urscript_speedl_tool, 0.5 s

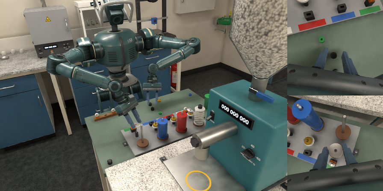R -71 612 800, 41 86 -29, -58 0 -82, 38. L 19 654 1050, -5 87 -50, -100 0 9, 38. Base. Camera 709, -3 50 87, 100 5 0

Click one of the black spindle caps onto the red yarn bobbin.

speedl(in_tool([-0.002, 0.000, 0.001, 0.00, 0.00, 0.00]), a=5) # right
rq_move(190) # right
speedl(in_tool([-0.007, 0.001, 0.010, 0.00, 0.00, 0.00]), a=5) # left
rq_move(167) # left
set_base([0.000, 0.000, 0.000])
